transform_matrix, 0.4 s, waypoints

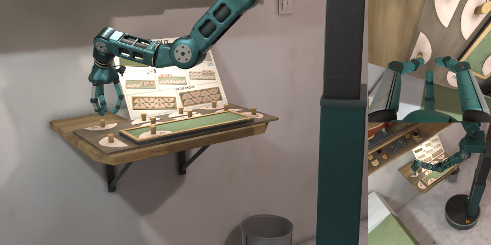R 625 -65 75, -1 0 -100, -70 72 1, 28, tips 0 -22 153, 20 11 153, -19 11 152. Base. Camera -154 1396 459, 32 -91 -26, -95 -32 -3
matrix: -0.719 -0.695 -0.012 0.625 -0.695 0.719 -0.001 -0.065 0.009 0.007 -1.000 0.075; gripper: 0.028; thumb: 0.000 -0.022 0.153; index: 0.020 0.011 0.153; middle: -0.019 0.011 0.152
base: 0.000 0.000 0.000

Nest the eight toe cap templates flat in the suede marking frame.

matrix: -0.710 -0.704 -0.004 0.650 -0.704 0.710 0.003 -0.074 0.001 0.005 -1.000 0.059; thumb: 0.000 -0.023 0.153; index: 0.019 0.011 0.152
